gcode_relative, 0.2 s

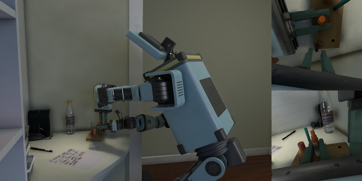R 581 71 68, 84 53 -9, 53 -85 0, 15. L 598 -8 77, -1 0 -100, 99 16 -1, 23. Base. Camera -380 1300 506, 48 -87 -13, -87 -49 0

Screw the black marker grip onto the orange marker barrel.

T1 G91 G1 X0.0 Y0.0 Z0.0 A0.0 B0.0 C0.0 S0.3
T2 G91 G1 X0.1 Y-1.1 Z-8.4
